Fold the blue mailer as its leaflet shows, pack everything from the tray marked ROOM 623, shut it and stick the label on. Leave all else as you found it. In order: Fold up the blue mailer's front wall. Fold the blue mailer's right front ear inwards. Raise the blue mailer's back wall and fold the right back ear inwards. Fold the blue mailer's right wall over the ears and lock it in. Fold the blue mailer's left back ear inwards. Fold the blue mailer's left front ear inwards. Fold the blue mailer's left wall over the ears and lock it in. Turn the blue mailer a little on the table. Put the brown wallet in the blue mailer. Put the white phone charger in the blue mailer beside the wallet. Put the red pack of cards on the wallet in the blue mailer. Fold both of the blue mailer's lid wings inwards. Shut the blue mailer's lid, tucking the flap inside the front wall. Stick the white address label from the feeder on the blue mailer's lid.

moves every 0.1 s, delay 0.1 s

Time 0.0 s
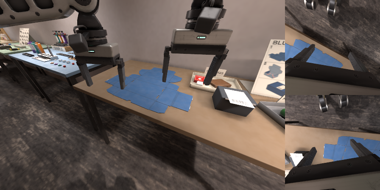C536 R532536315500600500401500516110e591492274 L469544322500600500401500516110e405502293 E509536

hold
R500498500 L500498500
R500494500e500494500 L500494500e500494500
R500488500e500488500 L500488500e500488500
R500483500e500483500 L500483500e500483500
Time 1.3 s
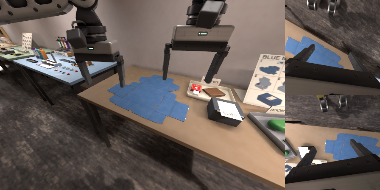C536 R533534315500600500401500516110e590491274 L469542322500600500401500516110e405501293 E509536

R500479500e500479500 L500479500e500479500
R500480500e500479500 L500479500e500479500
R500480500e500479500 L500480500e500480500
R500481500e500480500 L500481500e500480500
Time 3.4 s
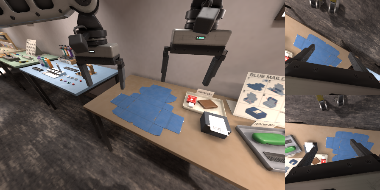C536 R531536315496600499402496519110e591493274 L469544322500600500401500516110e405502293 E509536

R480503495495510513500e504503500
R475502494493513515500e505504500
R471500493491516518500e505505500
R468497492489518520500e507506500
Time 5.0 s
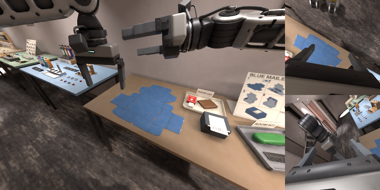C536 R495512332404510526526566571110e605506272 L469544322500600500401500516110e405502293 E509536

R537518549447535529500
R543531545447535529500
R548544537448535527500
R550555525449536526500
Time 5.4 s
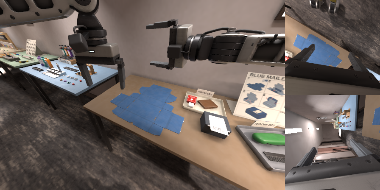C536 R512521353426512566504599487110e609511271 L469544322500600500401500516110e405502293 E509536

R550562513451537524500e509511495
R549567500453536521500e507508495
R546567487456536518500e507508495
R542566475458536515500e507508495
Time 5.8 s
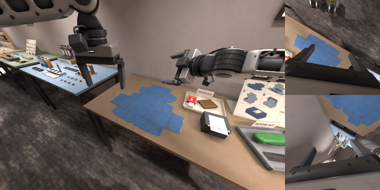C536 R534549356458547577451560437110e613516268 L469544322500600500401500516110e405502293 E509536

R538561465461534512500e506507495
R534555458463532509500
R529547454466530506500
R524539453469528503500
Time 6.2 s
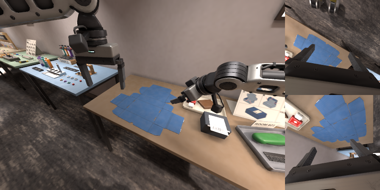C536 R550576340482582554414513451110e616520266 L469544322500600500401500516110e405502293 E509536

R520531453473525501500
R517524455476521500500
R514518459479518499500
R511512465482514498500
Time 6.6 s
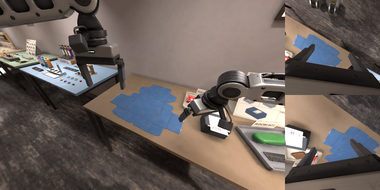C536 R559588320494598521401498484110e618521264 L469544322500600500401500516110e405502293 E509536

R508508472486511498500
R506505479489508498500
R505503485492505498500
R502502493496503499500
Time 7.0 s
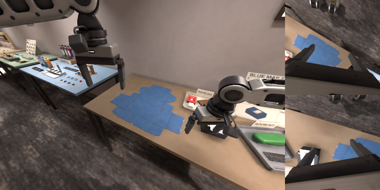C536 R562592308499600502400499500110e618522263 L469544322500600500401500516110e405502293 E509536

R500501498
R500500500
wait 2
B500500501
B500500507
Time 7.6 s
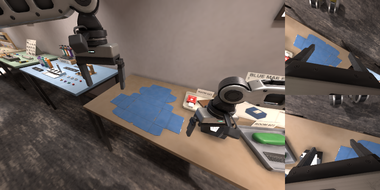C536 R563592307500600500400500502110e618522264 L469544322500600500401500516110e405502293 E509536

B500500517
B500500528
L499500500 B501500538
R499500500 B501500547
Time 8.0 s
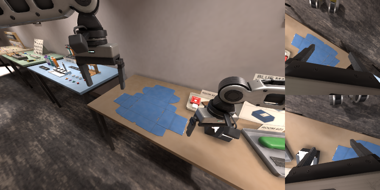C536 R563592307500600500400500502110e618522266 L469544322500600500401500516110e403502291 E509536

L499500500 B501500555
R499500500 B500500562
B500500568
B501500572
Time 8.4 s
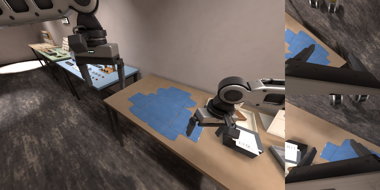C536 R562592307500600500400500502110e617522267 L469544322500600500401500516110e403502290 E509536

B501500576
R500500501 B501500578
B501500578
B501500576
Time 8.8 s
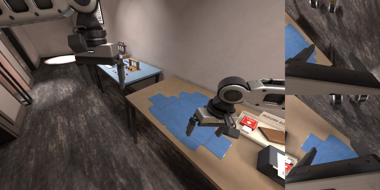C536 R562592307500600500400500502110e618522264 L469544322500600500401500516110e405502293 E509536

L500500500 B501500574
B501500570
B501500565
B501500558
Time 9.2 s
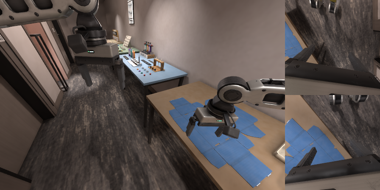C536 R562592307500600500400500502110e617522267 L469544322500600500401500516110e403502290 E509536

B500500551
B500500542
R500500499 B500500532
R501500499 L501500500 B501500522
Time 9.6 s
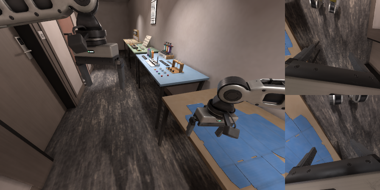C536 R562592307500600500400500502110e618522265 L469544322500600500401500516110e404502292 E509536

B500500511
R501500500 L501500501 B503500503
L501500500 B511500500
B522500499
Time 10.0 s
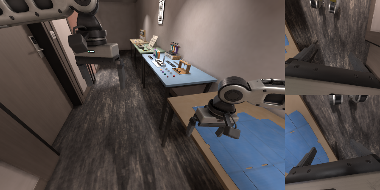C536 R563592307500600500400500502110e619522265 L469544323500600500401500516110e405502294 E509536

B533500499
B543500500
B552500500
B558500499
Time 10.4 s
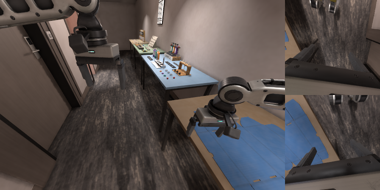C536 R563592307500600500400500502110e619522267 L469544322500600500401500516110e405502296 E509536

B562500499
B564500499
B564500499
B561500499
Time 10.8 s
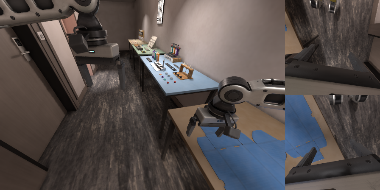C536 R563592307500600500400500502110e619522267 L469544322500600500401500516110e405502296 E509536

B557500500
B551500500
B543500499
B533500499
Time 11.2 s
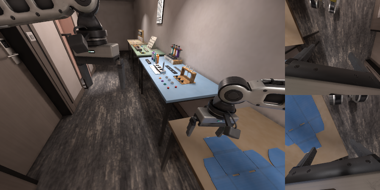C537 R563592307500600500400500502110e619522265 L469544322500600500401500516110e405502295 E509536

B522500500
B511500500
B503500498
B499500492
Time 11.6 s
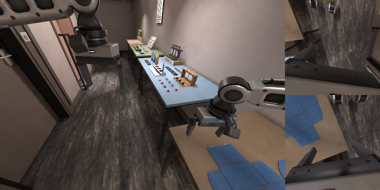C536 R563592307500600500400500502110e618522263 L469544322500600500401500516110e405502293 E509536

B499500485
B500500477
R501500500 L501500501 B500500469
B499500462
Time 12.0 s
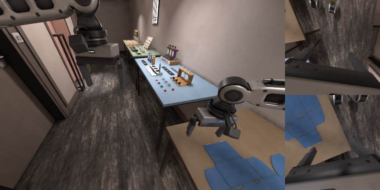C536 R563592307500600500400500502110e619522262 L469544322500600500401500516110e406502294 E509536

B499500456
B499500449
B499500443
L501500500 B499500438
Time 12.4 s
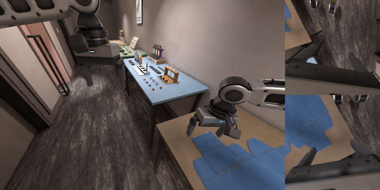C536 R563592307500600500400500502110e620522260 L470544323500600500401500516110e407502295 E509536

R501500499 B499500434
B498501429
B498501426
B498500423
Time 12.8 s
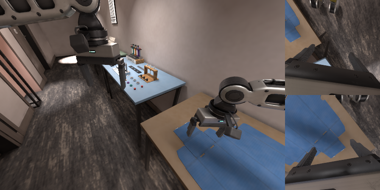C536 R563592307500600500400500502110e620522259 L470544323500600500401500516110e407502296 E509536

B498500420
B498500419
B498500418
B498500418
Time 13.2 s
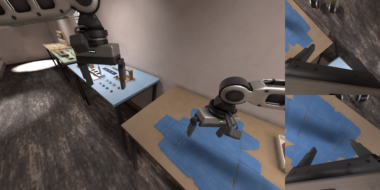C536 R563592307500600500400500502110e620522259 L470544323500600500401500516110e408502296 E509536

B498500419
B499500421
B499500423
B498500425
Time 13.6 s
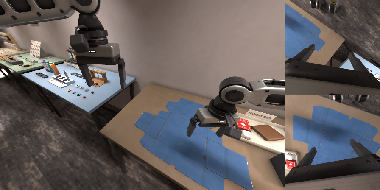C536 R563592307500600500400500502110e620522259 L470544323500600500401500516110e407502296 E509536

B498500429
B498500433
B499500438
B499500443
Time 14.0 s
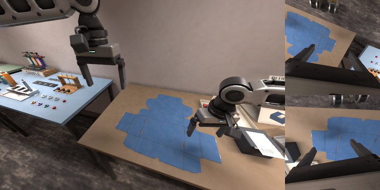C536 R563592307500600500400500502110e620522260 L470544323500600500401500516110e407502295 E509536

B499500449
R499500500 B499500456
B499500462
L499500500 B499500469
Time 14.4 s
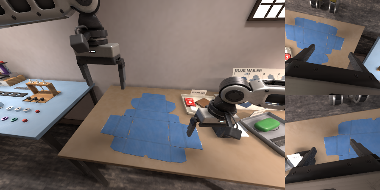C536 R563592307500600500400500502110e619522261 L470544323500600500401500516110e406502294 E509536

B499500476
B499500484
R499500501 L499500500 B500500492
hold
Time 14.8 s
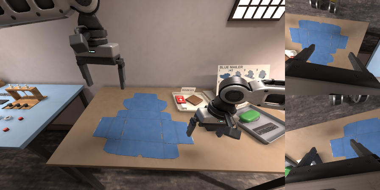C536 R563592307500600500400500502110e618522263 L470544322500600500401500516110e405502293 E509536

hold
hold
hold
hold
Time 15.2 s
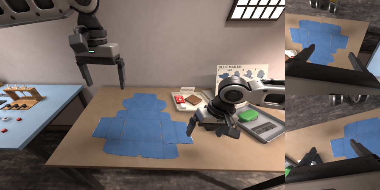C536 R563592307500600500400500502110e618522263 L469544322500600500401500516110e405502293 E509536

E500502
E500518
E499543
E498565
E498570
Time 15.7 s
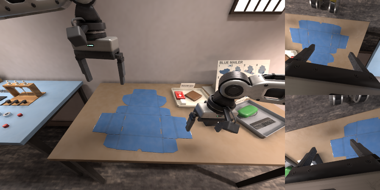C542 R563590308500600500400500502110e618520264 L469542323500600500401500516110e405500294 E509542

E499552
hold
hold
hold
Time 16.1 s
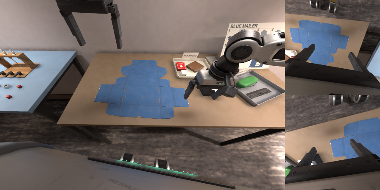C555 R562586310500600500400500501110e618516267 L469538326500600500401500515110e405496296 E509554

hold
hold
hold
R492505499500500500460 L505510504497493498500
R484509498500501500460 L511519509495486496500
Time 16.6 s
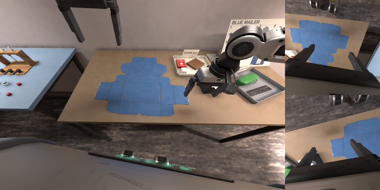C555 R561587310500600500400500502099e618516268 L470539327501600498401501511110e405496297 E509555

R481511498500501500465 L513523511494484495500
R481511498 L513522511494484495500
R481511497500501500500 L513522510494484495500
R481511497 L513522511494484495500
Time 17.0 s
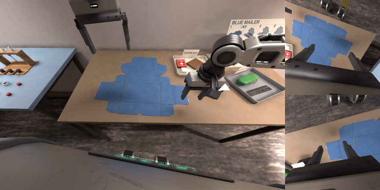C555 R553591309500600500400500503064e613518274 L476549331510599490401509486110e408501301 E509555

R481511497 L513522511494484495500
R481511497500501500500 L513521511494484495500
R481511498 L512521511494484495500e504508506
R481511498 L513521511494484495500
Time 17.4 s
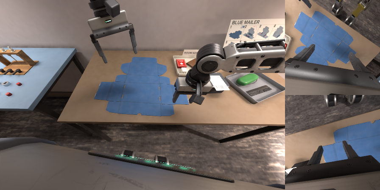C555 R544597308500600500400500504064e607520281 L481559336520597484409513461110e410506305 E509555

R482510498500501500500 L513521511494484495500
R482511497e485503513 L513522511494484494500
R481511497500501501500 L513522511495484494500
R482511496501501500500 L513521511495485495500
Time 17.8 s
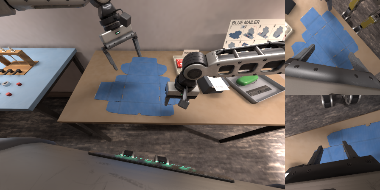C555 R536602307500600500400500506064e601522287 L487569341532593482422515439110e412511308 E509555

R484512493502501500500 L513521512494485495500
R487513490502501500500 L513521512494484495500
R491513487503500500500 L513521512494484495500
R494512485504500500500 L513521512494484495500
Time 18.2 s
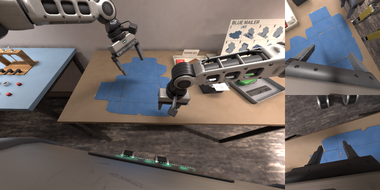C555 R530607302501600503400500507064e596526290 L493578346543588483440514421110e414518310 E509555

R496511484505500500500 L513521512494484495500e507511505
R498511483505500500500 L513521512494484495500
R499512482505500500500 L513521513495484495500
R499512483505500500500e496507503 L513521513495484495500e503509501
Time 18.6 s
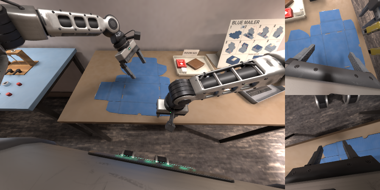C555 R529612295501599511400500507064e595529291 L499588352554583487463509408110e417524313 E509555

R499511483504500500500 L513522513494484495500e508515504
R499511483505500499500 L513525514494484495500
R499512482505500499500 L515531514494486496500
R499511483505500500500 L517535515496488496500
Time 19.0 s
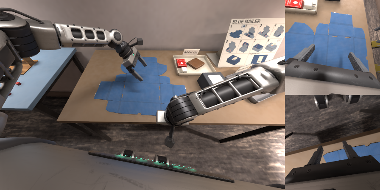C555 R529616287502598518400500507064e592534292 L505598358562578493486502401110e422531315 E509555

R499511483504500500500 L517542512497492497500
R499509485504500500500e490513502 L514542510
R499506490 L509527506501499500500
R500503496501500500500 L503510502
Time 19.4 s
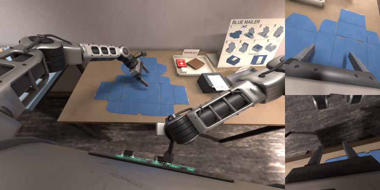C555 R528621281501597524400500507064e589540293 L511616362564576496493500400110e432544316 E509555

hold
hold
R500500500
hold
L500502500
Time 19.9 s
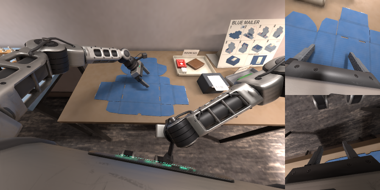C555 R528621281501597524400500507064e589541293 L511616362564577496493500400110e432544316 E509555

L500511501
L500520501
L501521500
L500516498
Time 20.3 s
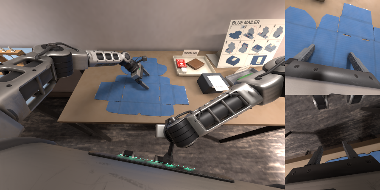C555 R528621281501597524400500507064e589541293 L511621363565576496493500400110e434548315 E509555

L499515487
L498515475
L498516465
L497516462e483493498
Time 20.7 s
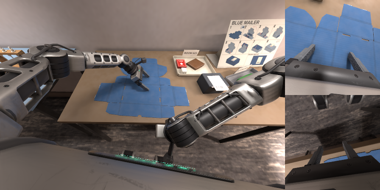C555 R528622281501597524400500507064e589541293 L511621357566575496495500400109e428547314 E509555

L497516462
L497516464
L498516473
L498516483
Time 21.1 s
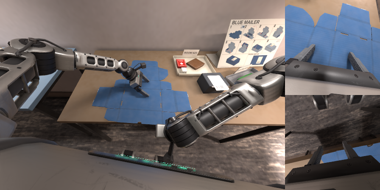C555 R528621281501597524400500507064e589541293 L510620346566575497495500400109e423542314 E509555

hold
hold
hold
R503510509508500499500
R505520517515500499500
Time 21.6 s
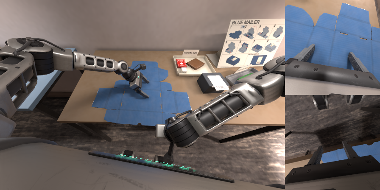C555 R528621282502597526400500507064e589542293 L510620346566575497495500400109e422542314 E509555

R504519519518500499500e495525496
R502511517517500499500e498526493
R501495511e507514492
R502479510501500500500e515497493
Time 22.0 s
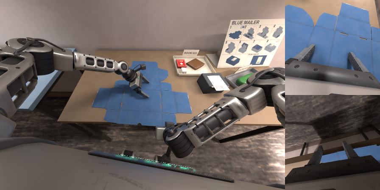C555 R530628288503588548400500506064e588552291 L510621346566575497495500400109e422543314 E509555

R502470513496501500500e516482497
R502467517495502500500e513473501
R502469524496501500500e512469501
R502474528496501500500e512472499
